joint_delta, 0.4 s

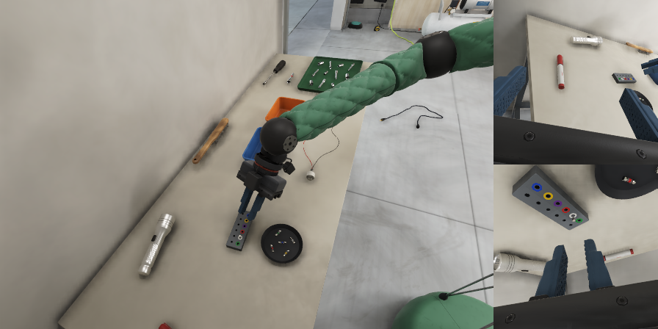R joints 59 21 -76 82 72 -51 -19, 865 117 97, 20 58 -79, -95 31 -1, 22. L joints 14 -6 50 114 54 -90 133, 681 509 184, 87 -39 -30, -34 -92 22, 110. Torso joints 866. Camera 679 400 634, 35 -59 -73, -90 -42 -10

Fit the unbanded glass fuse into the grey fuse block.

R506522505528509489505500 L500500500499500500500500
